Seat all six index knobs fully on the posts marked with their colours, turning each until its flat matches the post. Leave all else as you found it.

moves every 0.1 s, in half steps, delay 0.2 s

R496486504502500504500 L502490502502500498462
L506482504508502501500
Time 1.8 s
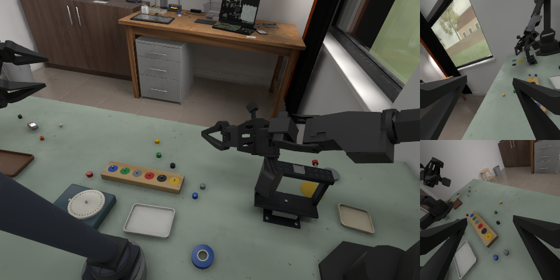C539 R508582351427545551568540562066 L418564369596508525519542411066

L512472505516506507500
L526470502529514520500
L540480497539524537500
L553494492546534552500
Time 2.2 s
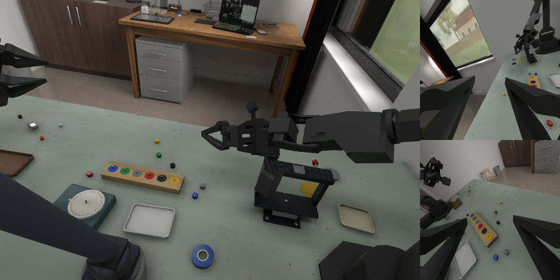C539 R508582351427545551568540562066 L419563369597512523515548413035

L559508490550540560500
L563516491553544564500
L563522491553548564500
L565530489554552562500
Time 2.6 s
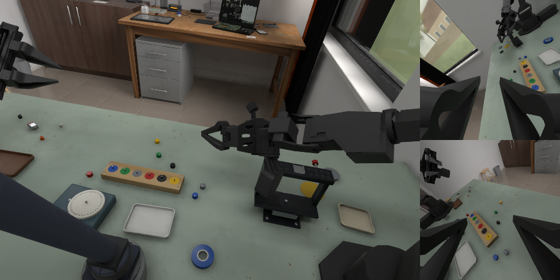C539 R508582351427545551568540562066 L427565367592538510480566427028

L565536485552556562500
L565544485550558560500
L567548485548560560500
L567552489544562559500
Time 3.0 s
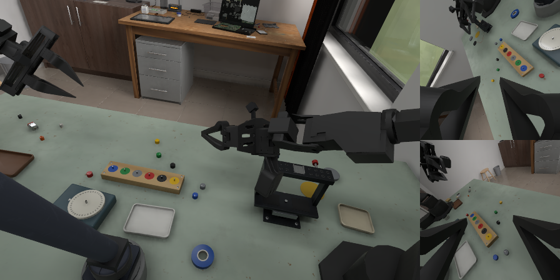C539 R508582351427545551568540562066 L436573364573568498438566457028

L567558489542564559500
L569564489538566559500
L569568487536570557500
L567570487532568555500
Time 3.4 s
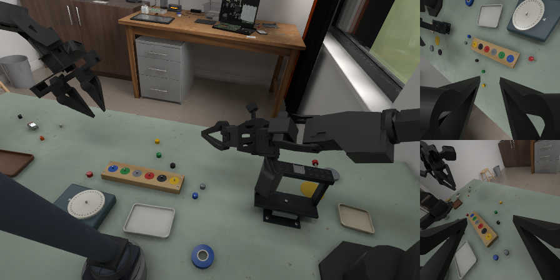C539 R508582351427545551568540562066 L446585362544590493410544496028

L563566487526564550500
L555556490521552542500
L545540491516540531500
L532522496511528519500
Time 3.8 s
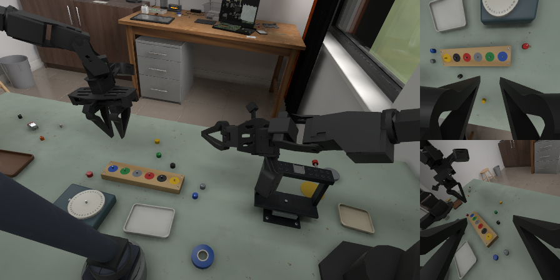C539 R508582351427545551568540562066 L454598359512599496406513533028

L524506500
L518494501504508502500
L514488501502504498500
hold
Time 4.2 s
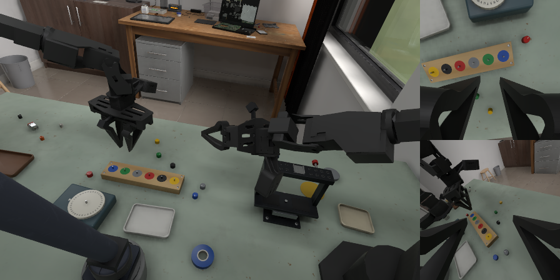C539 R508582351427545551568540562066 L457603359501600499410502544028

hold
L514484501502504494500
L523488508502514494500
L546496523504534494500
L573508547504558496500
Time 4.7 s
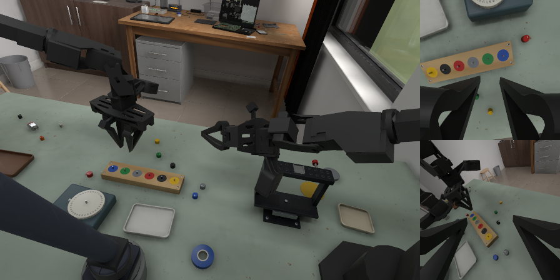C539 R508582351427545551568540562066 L457603359501600499411501545028

L591522569506576496500
L590528581506578496500
L577526576506566496500
L552512556504544496500
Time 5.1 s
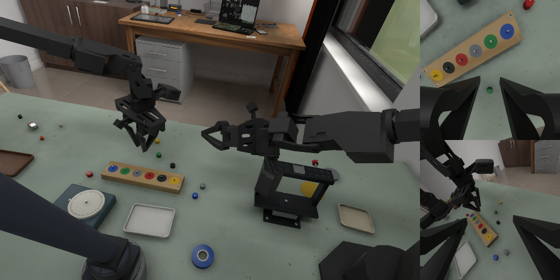C539 R508582351427545551568540562066 L469608367500600500435500576028

L532498532
hold
hold
L511480509502502494500
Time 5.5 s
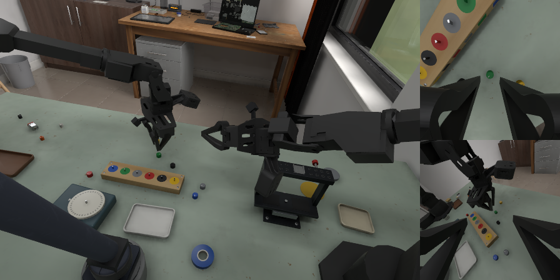C539 R508582351427545551568540562066 L474612373500600501450499587028

L510488507
L508502505500502496500
L506516502
L504524500
L502526500
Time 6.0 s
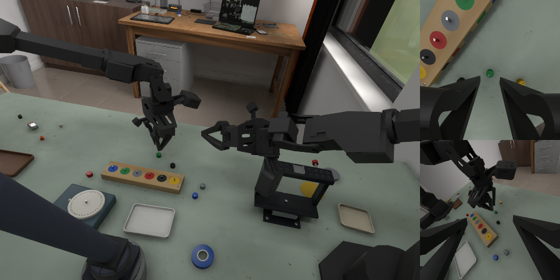C539 R508582351427545551568540562066 L474613373500600501451499587028

L502522500
L502514500
L504508500
hold
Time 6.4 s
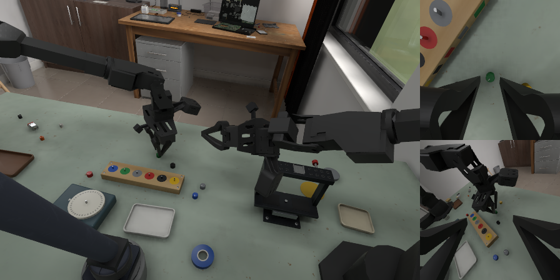C539 R508582351427545551568540562066 L474618373500600501451499587028

hold
hold
L502492500500500498472
hold
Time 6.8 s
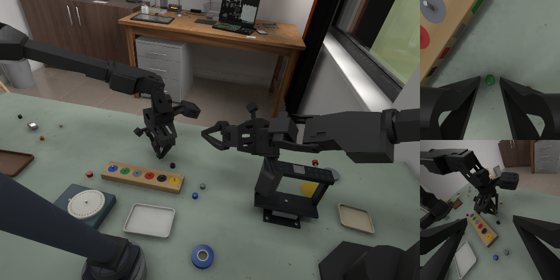C539 R508582351427545551568540562066 L474620373500600501451499587028

hold
hold
hold
hold
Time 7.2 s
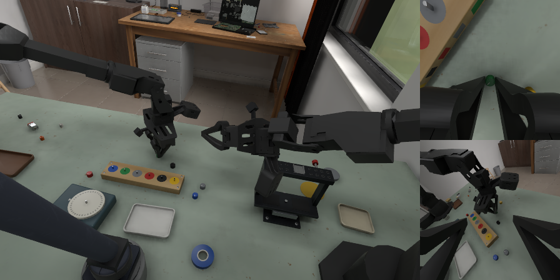C539 R508582351427545551568540562066 L474620373500600501451499587013

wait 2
L512454505502500494500
L518420505503502490500
L518396501505514488500
L516386495505530486500
L501400484505558490500
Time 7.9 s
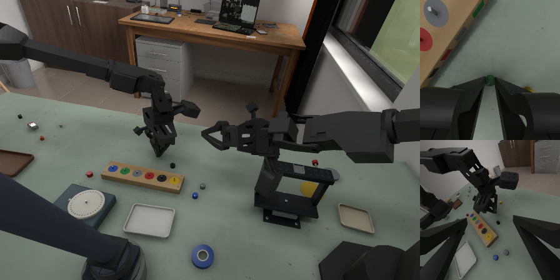C539 R508582351427545551568540562066 L474616372499600501452499588013

L488422473504584494500
L481440464504604494500
L479454460504612494500
L479462462504614494500
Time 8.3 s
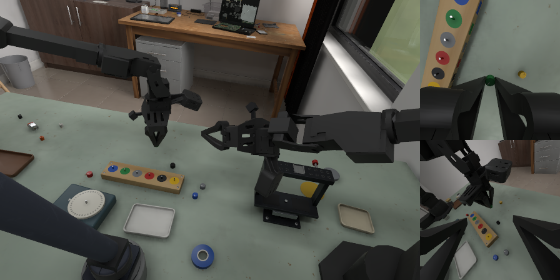C539 R508582351427545551568540562066 L472608370500600501491499600013

L479466462504616494500
L479468464504616494500
L477468464504616494500
L477468464504616494500
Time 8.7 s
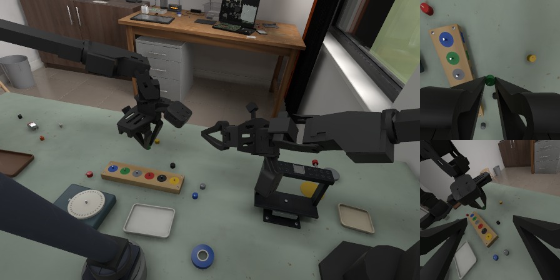C539 R508582351427545551568540562066 L468607364500600501555499584013

L475470464504616494500
L475470464504616494500
L474472466504618494500
L474472466504618494500
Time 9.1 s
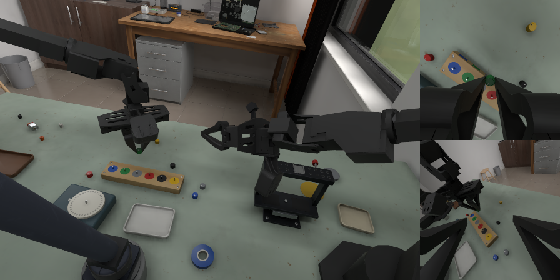C539 R508582351427545551568540562066 L463606359500600501595499532013

L474474468504616496500
L476474470504608496500
L480476472502596496500
L486476479502576494500
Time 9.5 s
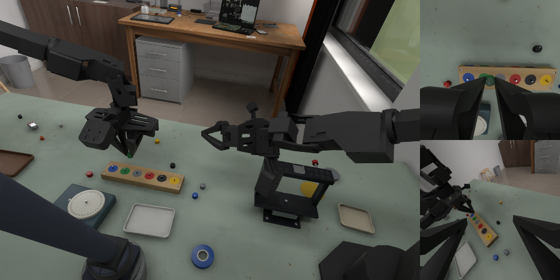C539 R508582351427545551568540562066 L458606354500600501594500466013

L491476485502554494500
L497476488502534494500
L501478492
L502478494500510494500
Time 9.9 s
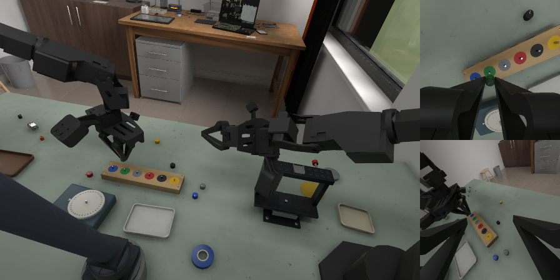C539 R508582351427545551568540562066 L455606352500600501576501436013

hold
hold
hold
L504498502502500496500
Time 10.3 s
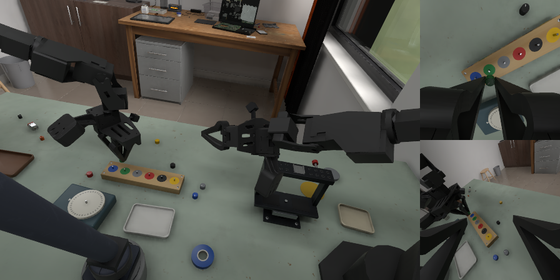C539 R508582351427545551568540562066 L455606351500600501574501433013

L504518506502496498500
L504530506
L502538506502496500500
L502530504
L502520504
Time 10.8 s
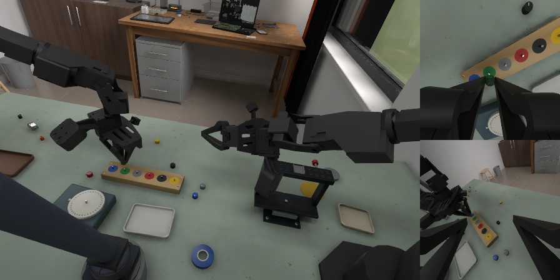C539 R508582351427545551568540562066 L455610352500600502575501433013

L502514502
L502510502
L502506502
hold
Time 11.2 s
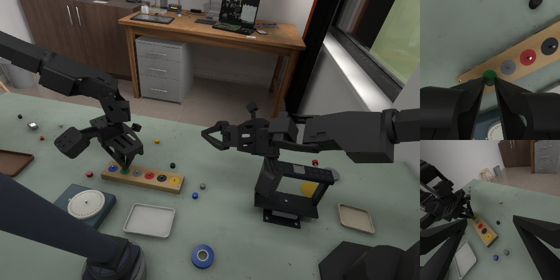C539 R508582351427545551568540562066 L455614352500600502575502434013

hold
hold
L504500502
L504504500
L504506500500500496500
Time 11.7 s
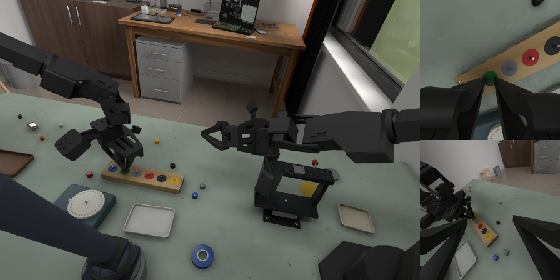C539 R508582351427545551568540562066 L455614352500600502575502434013

L504508500
hold
hold
L506494500
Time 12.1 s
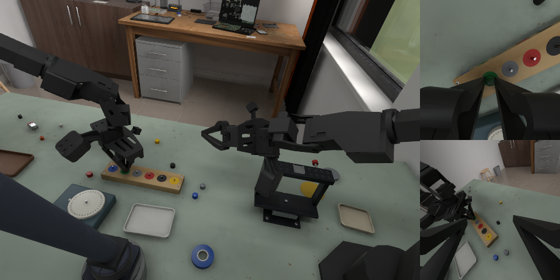C539 R508582351427545551568540562066 L455615352500600502575501434013

L508484501500500496515
L508482501
hold
L510482501
hold
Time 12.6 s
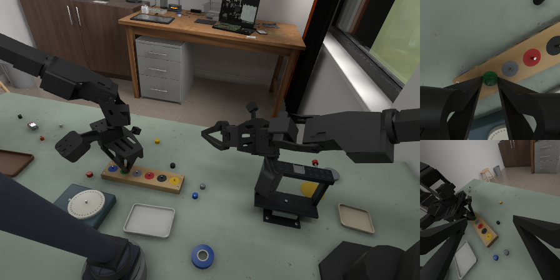C539 R508582351427545551568540562066 L455615352500600502575501434028

hold
R498468504504500504500
R502448506506500506500
R507420511507502509500
R513398519509504511500
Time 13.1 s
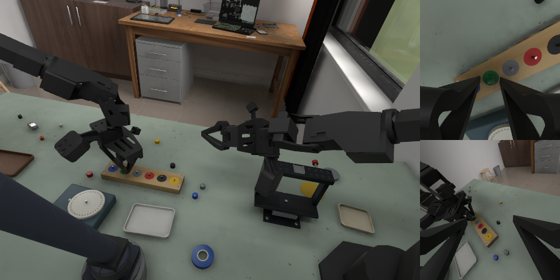C539 R508582351427546551568540561066 L455615352500600502575502434028

R526392526509506509500
R540398531510508505500
R555406538510510503500 L514476501
R579416550506514498500 L518456501503500490500
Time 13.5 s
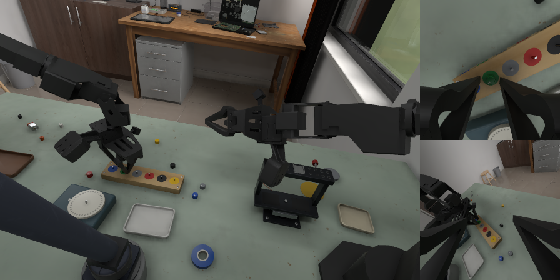C539 R510571352426543552567546557066 L455615352500600502575502434028

R602426560500518498500 L524442504503502488500
R623438571494524498500 L533440510503504490500
R635450574490528497500 L547446518501510492500
R635460574488530499500 L570454527500520494500
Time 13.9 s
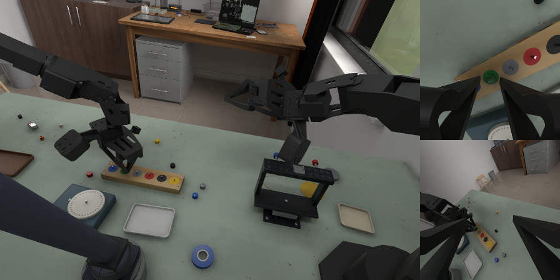C539 R523562360431544557572547550066 L455613352500600502575502434028

R627468570488528501500 L592468537500526496500
R610472560490526503500 L607478544500532496500
R590478551492520503500 L613486544500532496500
R565480539496516502500 L607494542500530496500
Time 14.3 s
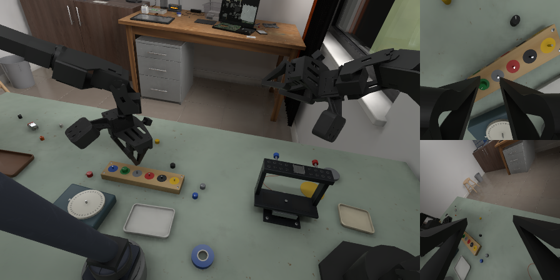C539 R544559371441551563580550534066 L465609355501600502567501426028

R544482529498510502500 L594498537500524496500
R525482520 L572498529502518496500
L550494524502512494500
L533488516
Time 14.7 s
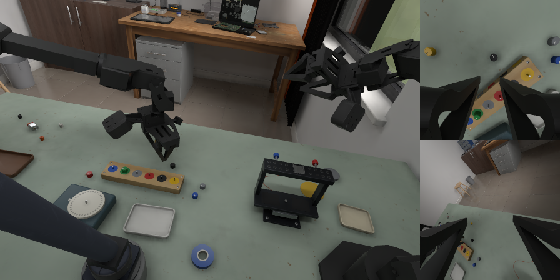C539 R554559376446554565582552525066 L480611361500600502553501415028

hold
hold
hold
L506494506500500496500
